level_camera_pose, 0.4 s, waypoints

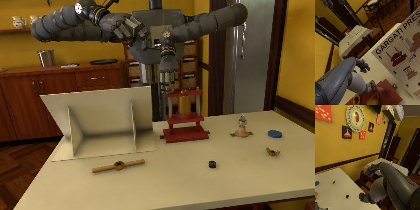R -56 32 701, 58 81 1, 49 -33 -81, 59, tips 15 10 124, 24 84 125, 6 84 125, -10 40 66, -22 39 60. L 20 229 864, -1 100 -1, 7 1 100, 37, tips 20 -26 123, 24 -78 125, 6 -79 126, -10 -40 66, -22 -39 60. Camera 465, -2 33 95, 100 6 0
R486508425558581501549467419059t500500500i500500500m500500500r500500500l500500500 L505557466499600499507501600037t500500500i500500500m500500500r500500500l500500500

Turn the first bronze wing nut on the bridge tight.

R486508426558581501549466419059 L507557468499600499507501600072t492535499
